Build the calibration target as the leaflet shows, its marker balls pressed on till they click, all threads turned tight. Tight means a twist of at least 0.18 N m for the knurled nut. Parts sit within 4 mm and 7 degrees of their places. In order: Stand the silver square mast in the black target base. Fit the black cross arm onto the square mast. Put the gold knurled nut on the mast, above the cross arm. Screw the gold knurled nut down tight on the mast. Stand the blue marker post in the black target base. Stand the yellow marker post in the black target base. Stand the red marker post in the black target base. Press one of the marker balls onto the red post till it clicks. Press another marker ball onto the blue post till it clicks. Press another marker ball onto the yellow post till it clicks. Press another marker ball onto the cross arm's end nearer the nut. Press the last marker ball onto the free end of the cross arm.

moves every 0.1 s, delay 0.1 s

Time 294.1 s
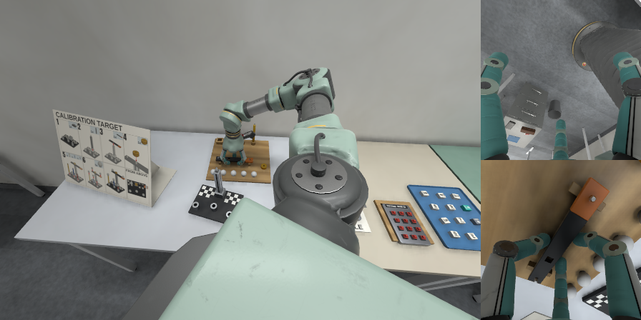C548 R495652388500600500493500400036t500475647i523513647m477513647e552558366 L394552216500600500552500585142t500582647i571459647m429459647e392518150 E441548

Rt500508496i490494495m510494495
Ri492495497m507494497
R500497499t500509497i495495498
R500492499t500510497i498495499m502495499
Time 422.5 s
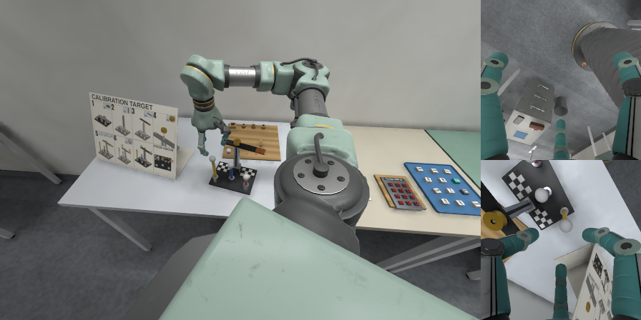C548 R476606368500600500402500478073t500455646i538522647m461522647e547553368 L394552216500600500552500585142t500582647i571459647m429459647e392518150 E441548

R503500564
R507511566
R517517563
R528520556501501500500
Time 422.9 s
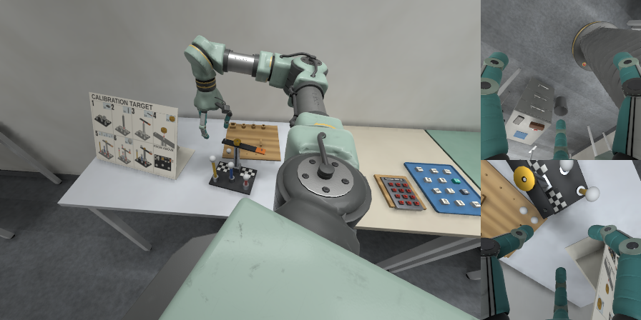C548 R476603387500600500402500479083t500450647i543525647m457525647e545551369 L394552216500600500552500585142t500582647i571459647m429459647e392518150 E441548

R542522541
R552526525
R550537512
R541548504501501500500
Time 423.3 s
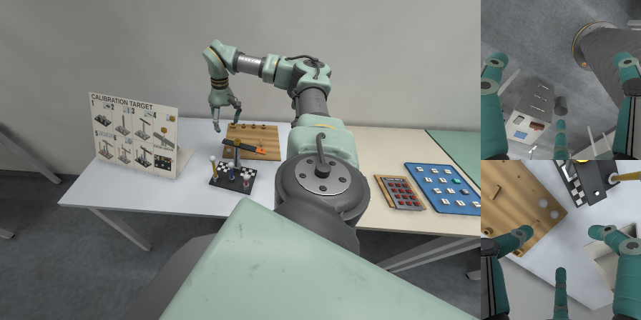C548 R487610402500600500402500479083t500450647i543525647m457525647e549553367 L394552216500600500552500585142t500582647i571459647m429459647e392518150 E441548

R528559500
R518563499
R511560499500501500500
R507553498
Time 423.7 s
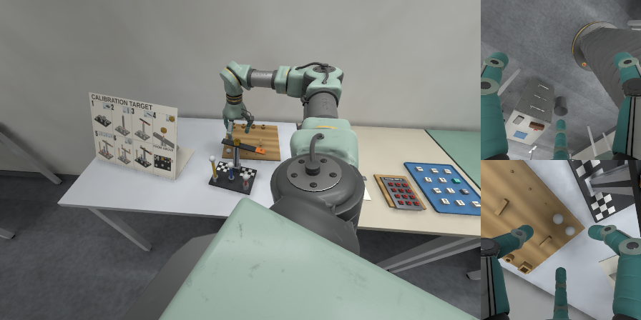C548 R497627403500600500402500480083t500450647i543525647m457525647e556556365 L394552216500600500552500585142t500582647i571459647m429459647e392518150 E441548

R504540498
R503529498
R501516498
hold
